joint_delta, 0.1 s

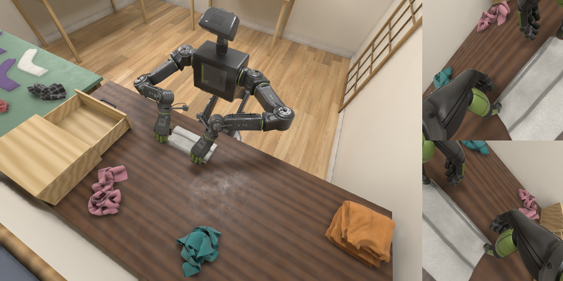R joints 73 24 -61 103 52 -93 50, 511 -40 57, -8 -1 -100, 96 27 -8, 38, tips 15 20 124, 21 74 126, 4 74 125, -12 74 121, -27 76 109. L joints 100 47 -98 107 74 -64 47, 516 156 47, -8 3 -100, -95 31 8, 38, tips 15 -21 124, 21 -73 125, 4 -74 125, -13 -74 121, -28 -76 109. Torso joints 245. Base. Camera 922 400 886, -51 -24 -83, -48 87 5

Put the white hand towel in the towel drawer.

R496489494488495506498499t500500500i500500500m500500500l499499500 L498501500501499503497499t500500499i500501500m500500500r500500500l500500500 B500500500
